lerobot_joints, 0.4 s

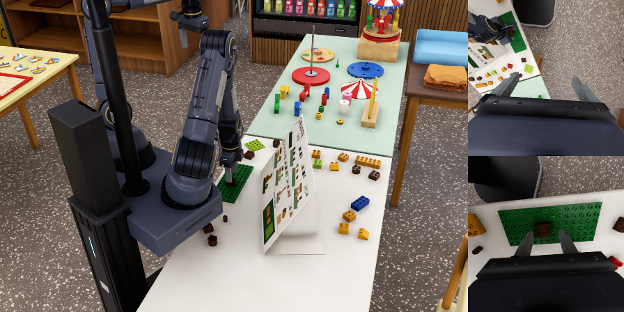R joints -39 57 -21 122 -3 12 95, 335 -65 47, -1 0 -100, 92 40 -1, 52. L joints -20 13 4 82 -19 94 24, 415 163 457, 0 0 -100, 0 100 0, 110. Torso joints 550. Base. Camera -621 -1061 1118, 57 58 -58, 69 -72 -5
{"right_j1.pos": -39.2, "right_j2.pos": 56.8, "right_j3.pos": -20.8, "right_j4.pos": 122.2, "right_j5.pos": -2.8, "right_j6.pos": 12.1, "right_j7.pos": 95.3, "right_grip.pos": 47, "left_j1.pos": -20.1, "left_j2.pos": 12.7, "left_j3.pos": 4.2, "left_j4.pos": 81.7, "left_j5.pos": -19.2, "left_j6.pos": 93.9, "left_j7.pos": 24.4, "left_grip.pos": 100, "t1.pos": 549.9, "forward.pos": 0.0, "left.pos": 0.0, "turn_left.pos": 0.0}

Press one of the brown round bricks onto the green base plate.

{"right_j1.pos": -31.4, "right_j2.pos": 58.0, "right_j3.pos": -17.5, "right_j4.pos": 104.7, "right_j5.pos": -8.4, "right_j6.pos": 26.3, "right_j7.pos": 90.7, "right_grip.pos": 47, "left_j1.pos": -20.1, "left_j2.pos": 12.7, "left_j3.pos": 4.2, "left_j4.pos": 81.7, "left_j5.pos": -19.2, "left_j6.pos": 93.9, "left_j7.pos": 24.4, "left_grip.pos": 100, "t1.pos": 549.8, "forward.pos": 0.0, "left.pos": 0.0, "turn_left.pos": 0.0}
